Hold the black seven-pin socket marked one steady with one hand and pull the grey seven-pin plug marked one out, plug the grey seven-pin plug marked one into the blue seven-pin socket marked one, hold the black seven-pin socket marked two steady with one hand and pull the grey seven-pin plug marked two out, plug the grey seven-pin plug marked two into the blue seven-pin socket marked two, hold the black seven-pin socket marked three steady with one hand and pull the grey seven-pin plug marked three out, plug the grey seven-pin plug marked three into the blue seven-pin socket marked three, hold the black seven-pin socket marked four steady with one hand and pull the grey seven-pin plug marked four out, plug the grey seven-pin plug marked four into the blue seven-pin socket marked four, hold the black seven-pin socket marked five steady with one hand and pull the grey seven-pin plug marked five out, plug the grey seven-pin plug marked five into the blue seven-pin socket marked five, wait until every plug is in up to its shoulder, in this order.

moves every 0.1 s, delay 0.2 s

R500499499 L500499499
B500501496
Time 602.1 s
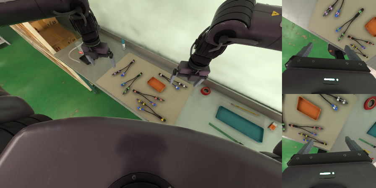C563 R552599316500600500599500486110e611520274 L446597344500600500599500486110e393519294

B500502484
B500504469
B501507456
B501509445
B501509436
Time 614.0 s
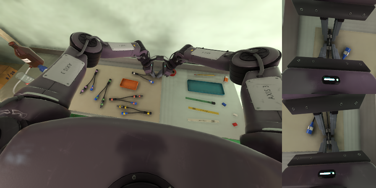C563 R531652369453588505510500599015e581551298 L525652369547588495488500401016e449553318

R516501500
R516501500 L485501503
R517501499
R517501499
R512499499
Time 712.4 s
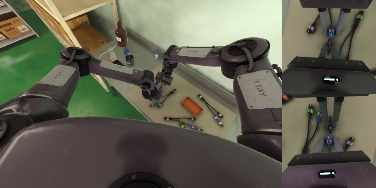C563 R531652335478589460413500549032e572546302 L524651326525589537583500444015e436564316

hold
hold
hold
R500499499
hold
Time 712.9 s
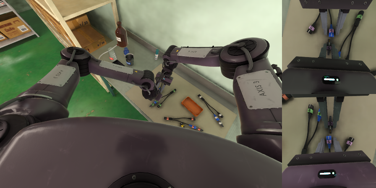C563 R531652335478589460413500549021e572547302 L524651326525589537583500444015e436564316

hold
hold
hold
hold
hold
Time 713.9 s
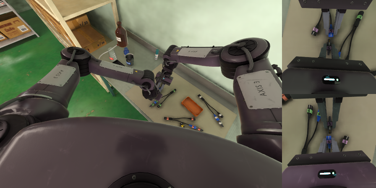C563 R531652335477589461414500550016e572547302 L524651326525589537583500444015e436564316

L502500503
R500498499500501500500 L503499503
L503499504
L503499504
L502499503
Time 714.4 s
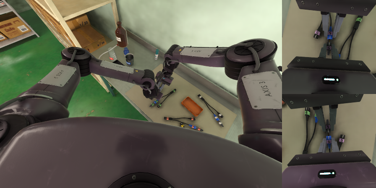C563 R530651336475590463417500556016e575547301 L525651328526589538583500444015e437564316

R499499497
hold
hold
hold
R497499495 L502499503
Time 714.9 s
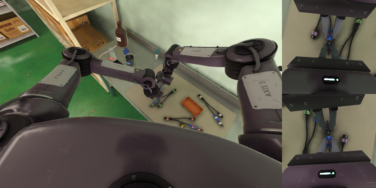C563 R531651336475590464417500556016e575546301 L526651329526589538582500443015e437564316

R496499492 L504499506
R494499490 L506499508501499500500
R491499488 L506499510
R490499486 L506499511
R489499485 L507498512e505497501
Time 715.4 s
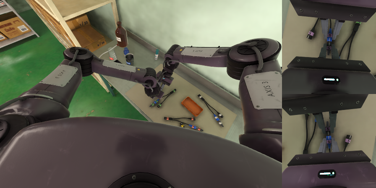C563 R531651336477591466418500557016e576546301 L527651329525590537582501443015e439564316

Le504495502
R490499487 L505497510
R493500491 L503497506
R496499495 L500497502
R498500497 L498498498
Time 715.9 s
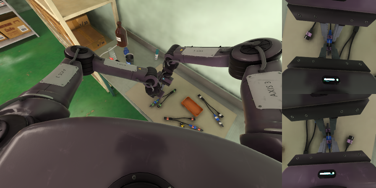C563 R530651335477592467418500557016e577545300 L527651330524590536582501443015e440563317

R500501499498500501500 L497499496
L498499495
hold
hold
hold
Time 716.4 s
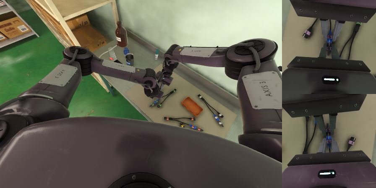C563 R530651335475589463417500556016e575546301 L526651330525589539583501444015e438564316

hold
R502500501
hold
hold
R502502501499500500500 L499500498498500501500
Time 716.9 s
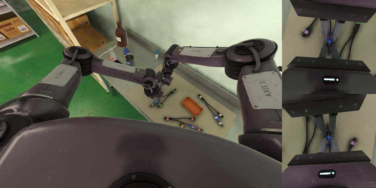C563 R530651335475589463417500556016e575546301 L526651330525589539583501444015e438564316

R502504500498501501516 L501502500495500504517
R502503500498501501500 L501502500495500504500
hold
hold
L499499499
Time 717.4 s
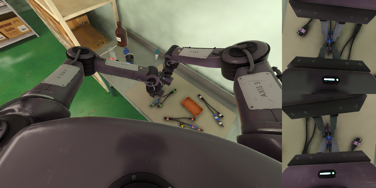C563 R530652336473588460418500557016e573548301 L527652330521592533583501444026e441564316

R499499498
hold
R500494499 L500494500
R500487499 L500487499
R500476498 L498477496
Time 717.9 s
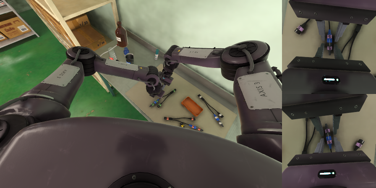C563 R530652335473588460418500557032e573548301 L527652330521592533583501444032e441564317

R501467497 L496468492e497486503
R503463498 L495463486e497482504
R505465497 L492464479e497484503
R506467497 L490467475e498478504
R506468498 L489469473e501467504
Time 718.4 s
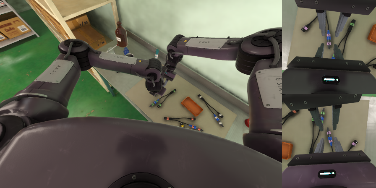C563 R531637335473588461418500557032e578539300 L525636326522592534583501444032e439558318

R506472498 L490473474499500500500e503462503
R505477498 L491477477e503460500
R504484497 L492484483e503471499
R502488498 L495489489e503479498
R501494499 L497495493
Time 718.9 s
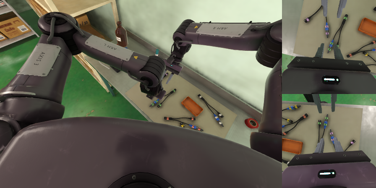C563 R535621335473588461418500557032e582529297 L520621313522592533583500444032e440540319

hold
R499499499
hold
L500499499
hold
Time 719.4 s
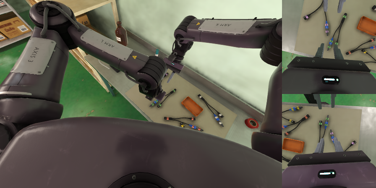C563 R535619335473588460418500557032e582527297 L519619311522592533583500444032e441534319

hold
hold
hold
hold
hold
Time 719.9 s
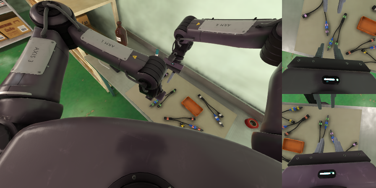C563 R535619335473588460418500557032e582527297 L519619311522592533583500444032e441534319

hold
hold
hold
hold
hold
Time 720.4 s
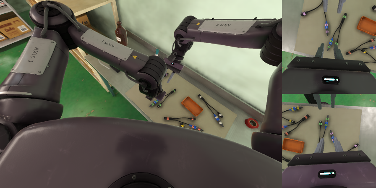C563 R535619335473588460418500557032e582527297 L519619311522592533583500444032e441534319

hold
hold
hold
hold
hold
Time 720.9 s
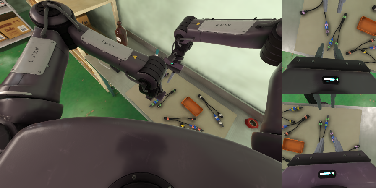C563 R535619335473588460418500557032e582527297 L519619311522592533583500444032e441534319

hold
hold
hold
hold
hold
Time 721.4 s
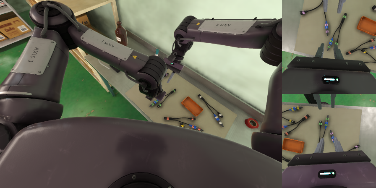C563 R535619335473588460418500557032e582527297 L519619311522592533583500444032e441534319

hold
hold
hold
hold
hold
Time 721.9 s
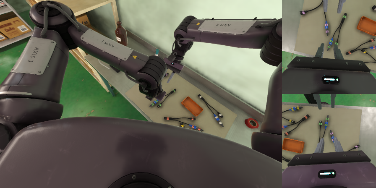C563 R535619335473588460418500557032e582527297 L519619311522592533583500444032e441534319

hold
hold
